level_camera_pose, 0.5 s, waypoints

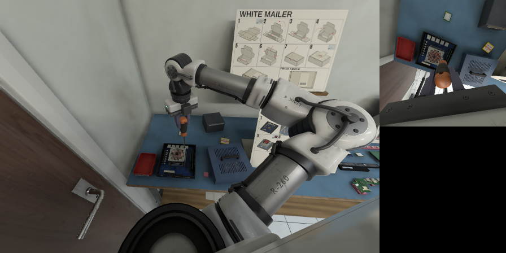R -29 363 381, 1 100 0, 86 -1 52, 31. Base. Head -16 45. Camera 621, 0 71 71, 100 0 0
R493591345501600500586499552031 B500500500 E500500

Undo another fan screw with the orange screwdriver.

R493591347501600500582499443021
